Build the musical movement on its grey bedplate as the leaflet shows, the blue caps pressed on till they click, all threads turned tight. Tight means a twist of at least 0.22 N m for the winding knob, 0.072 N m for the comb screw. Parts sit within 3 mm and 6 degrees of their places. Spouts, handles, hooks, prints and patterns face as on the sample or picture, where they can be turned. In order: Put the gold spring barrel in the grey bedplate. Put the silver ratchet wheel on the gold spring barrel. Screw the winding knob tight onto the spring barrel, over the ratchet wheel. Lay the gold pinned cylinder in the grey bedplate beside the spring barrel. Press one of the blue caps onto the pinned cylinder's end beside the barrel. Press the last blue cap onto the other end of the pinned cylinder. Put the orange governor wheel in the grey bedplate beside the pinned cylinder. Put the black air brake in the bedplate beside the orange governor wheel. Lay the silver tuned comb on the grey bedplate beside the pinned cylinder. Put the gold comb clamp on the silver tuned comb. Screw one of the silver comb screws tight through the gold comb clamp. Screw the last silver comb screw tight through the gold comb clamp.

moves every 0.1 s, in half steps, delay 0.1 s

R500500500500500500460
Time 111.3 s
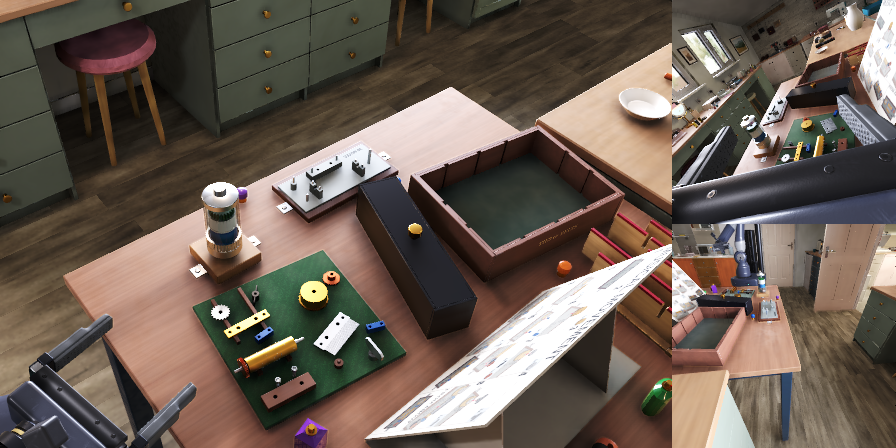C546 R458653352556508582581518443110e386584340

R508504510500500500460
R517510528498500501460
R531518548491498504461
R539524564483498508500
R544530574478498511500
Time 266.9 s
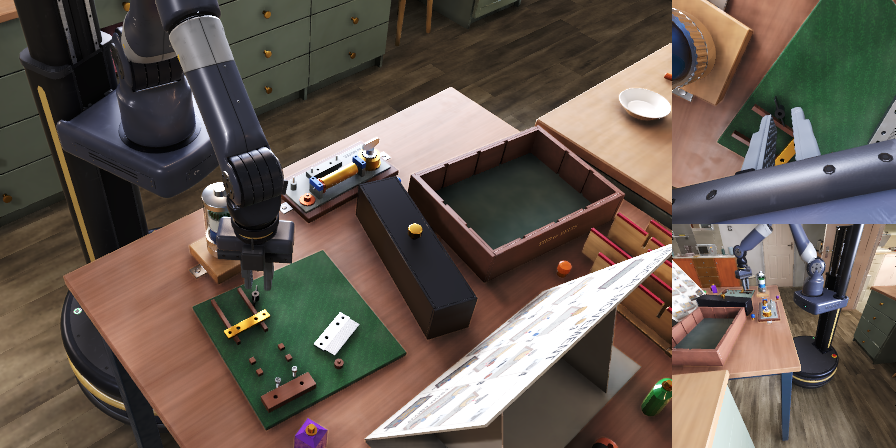C546 R479712423501600499600499496019e446600481

hold
R498500501
R499498502500498500500
hold
hold
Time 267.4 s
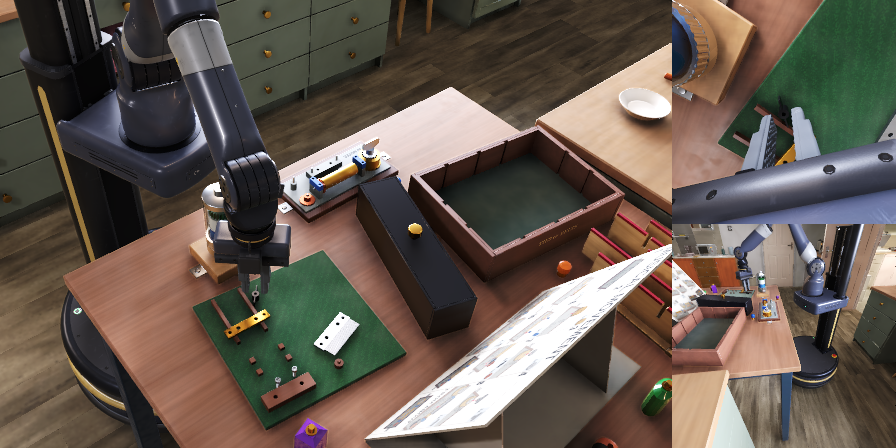C546 R478714423501600499600499496019e446601480

R498506499
R498514499
R498516501
R499514502
R499512502
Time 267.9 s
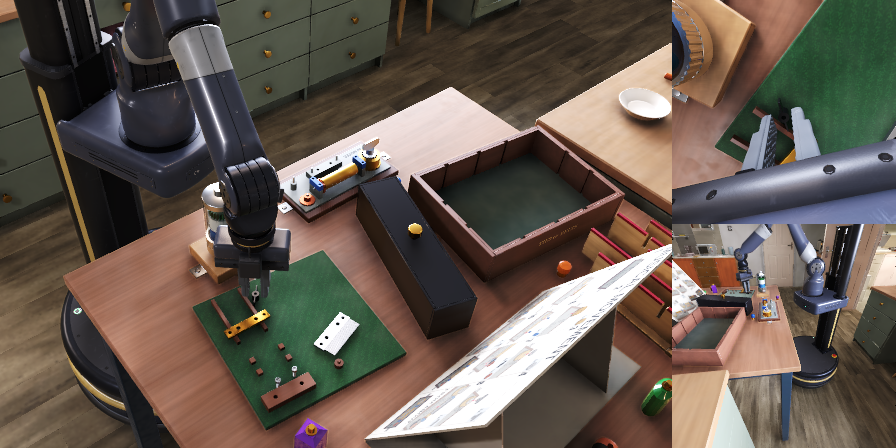C546 R478716423501600499600499497019e447601479

R499508502
hold
R500500500
R500500500500500500489
hold
hold
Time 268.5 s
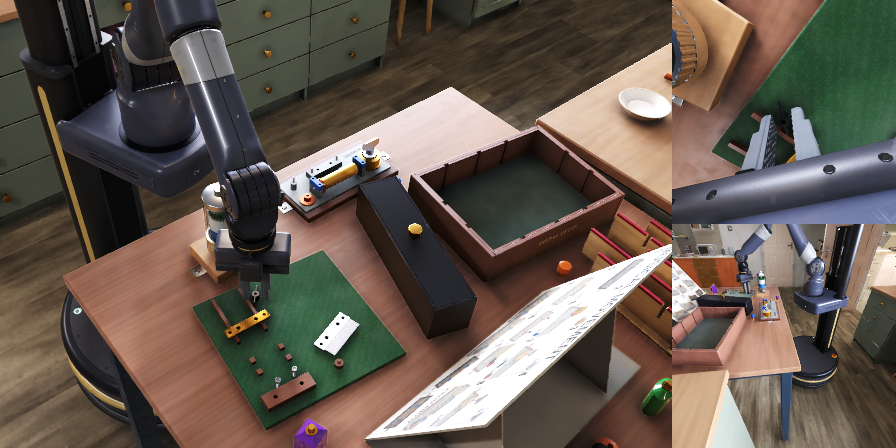C546 R478718423501600500600499497019e447602478

hold
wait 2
R498478501
R499454502498502499500
R505432505497508497500
R512420509493512494500
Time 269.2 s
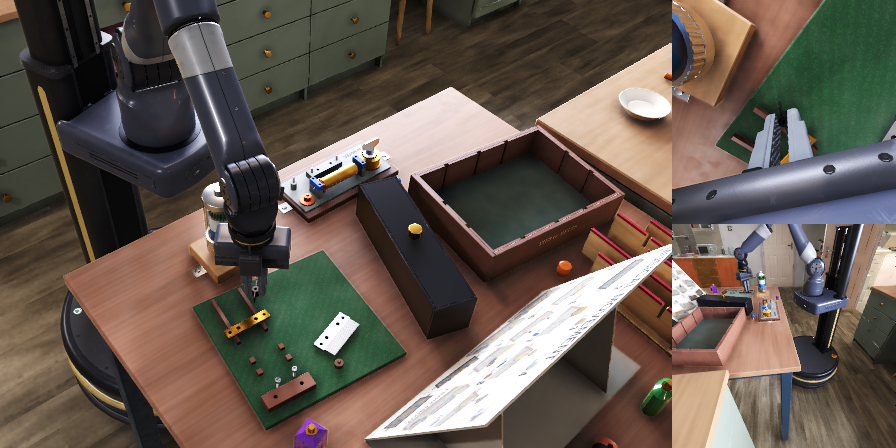C546 R478713423501600499600499496011e446600481

R523416521491518489500
R532420534488524484500
R539428546487526480500
R543438557487526480500
R541450569491526481500
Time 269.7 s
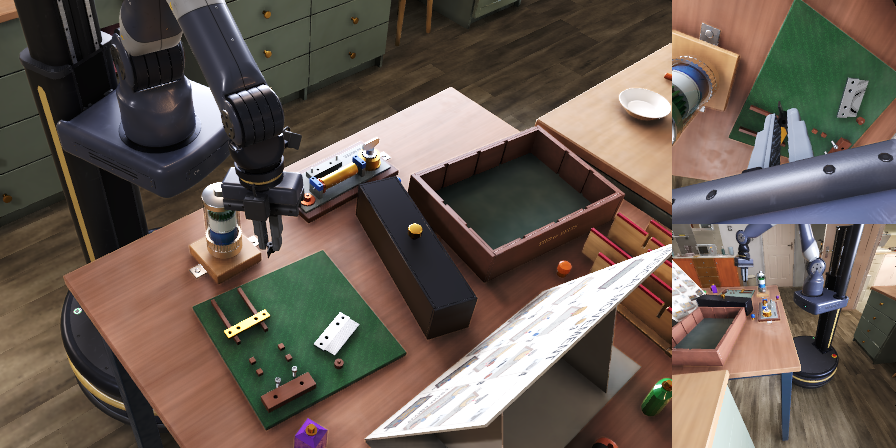C546 R485692430512599488597486478011e439590498

R540460581494528484500
R532474589499528487500
R524486596504526493500
R514500603511528499500
R505512603515528504500
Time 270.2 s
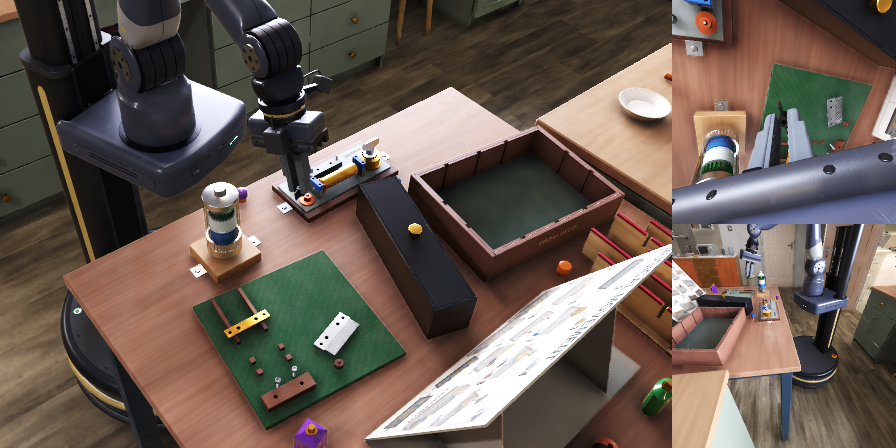C546 R495683453520596480585472456011e432584517

R495524596518526509500
R486536591520526512500
R481548584521526514500
R478556573519526515500
R479564554515522512500
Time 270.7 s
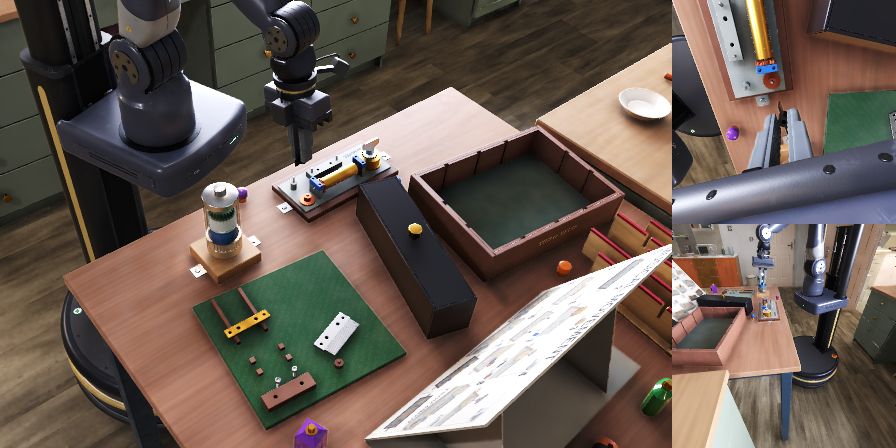C546 R494691479509599492573488432011e431583521

R484564537511514507500
R490552520505508503500
R496534507
R498520501
R498510499
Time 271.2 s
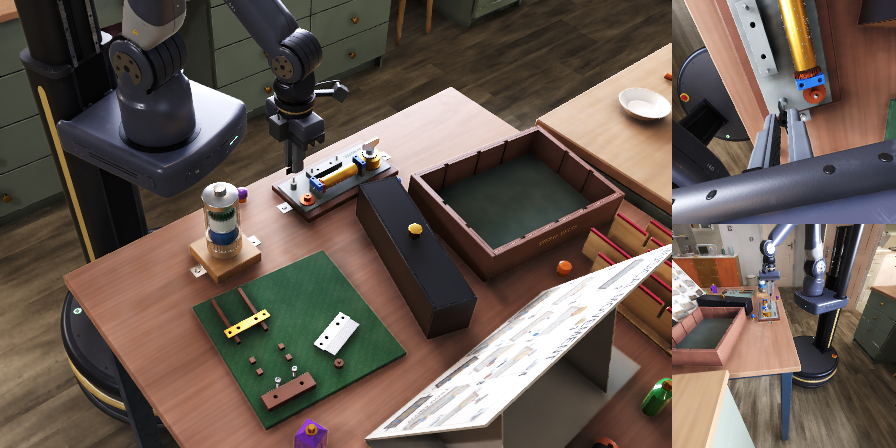C546 R491705489501600499564498423011e440585517

R498504499
hold
hold
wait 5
R500502500502500501500
R500506500502498501500
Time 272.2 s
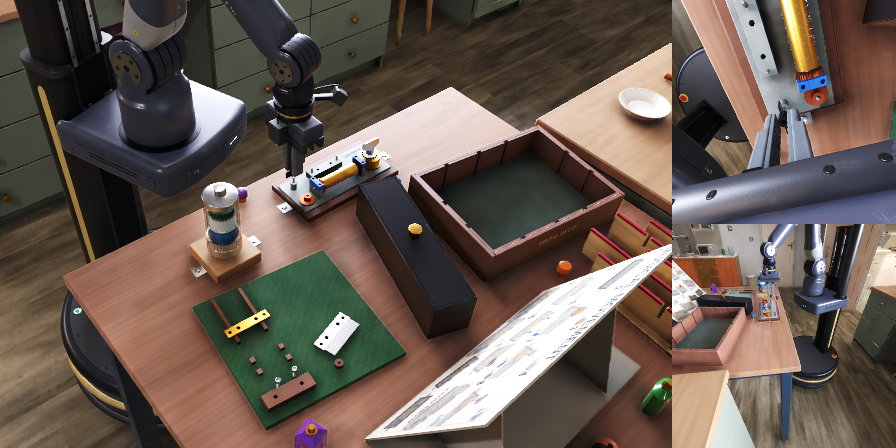C546 R491707489502600499564499423011e441585517

R500506500
R498506499
R498506499
R500506500
R500508500
